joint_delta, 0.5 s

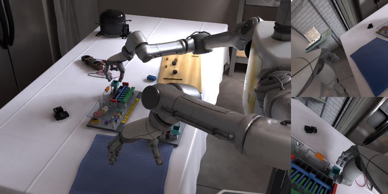R joints 34 54 -36 106 34 -75 54, 691 -350 82, 2 0 -100, 99 -14 2, 33, tips 15 26 134, 26 76 135, 7 76 135, -11 43 71. L joints 65 110 -59 131 -99 55 -131, 453 358 257, 0 0 -100, -100 0 0, 104, tips 9 10 133, 25 -112 135, 6 -113 135, -11 -113 131. Torso joints 659. Base. Camera 327 1006 875, 13 -83 -54, -99 -15 -1

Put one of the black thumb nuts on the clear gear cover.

R514510510513521478498499t500500500i500500500m500500500r500500499 B500500500
